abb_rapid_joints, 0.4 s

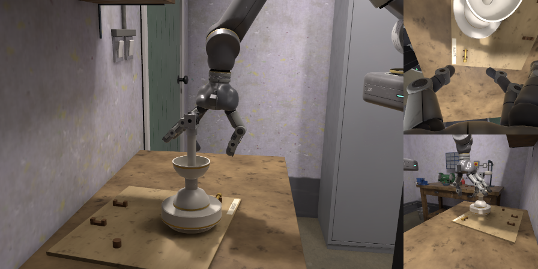R joints 26 38 15 111 -23 33 15, 575 -118 179, 8 2 -100, 90 -43 6, 71, tips 0 -48 176, 30 125 157, 0 46 178, -30 123 159. Torso joints 916. Camera 856 937 482, -22 -94 -24, -97 23 1
MoveAbsJ [26.3,38.1,14.8,110.7,-23.2,33.3,14.8], vmax, fine, tool0;
g_MoveTo 70.8;
Set_thumb [0.0,-48.3,175.7];
Set_index [30.3,124.5,156.8];
Set_middle [0.0,45.8,178.0];
Set_ring [-30.3,123.0,158.6];
Set_torso [915.6];

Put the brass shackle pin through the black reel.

MoveAbsJ [48.1,50.6,26.9,112.8,-14.8,20.1,1.8], vmax, fine, tool0;
g_MoveTo 71.2;
Set_index [30.3,124.2,156.9];
Set_middle [0.0,46.2,178.0];
Set_ring [-30.3,125.5,156.2];
